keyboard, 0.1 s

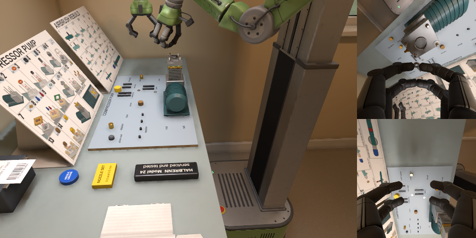R -158 269 1094, 0 100 0, 100 0 6, 52, tips 18 -34 134, 18 34 134, -18 34 134, -18 -34 134. L -55 260 910, -24 96 15, -55 0 -84, 8, tips 18 12 131, 18 -12 131, -18 -5 130, -18 7 130. Base. Camera 1278, 0 55 84, 100 0 0

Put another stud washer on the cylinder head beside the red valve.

R> x1 L> a1 x8 thumb 0 2 1 index 0 -2 1 middle 0 -3 1 ring 0 3 1
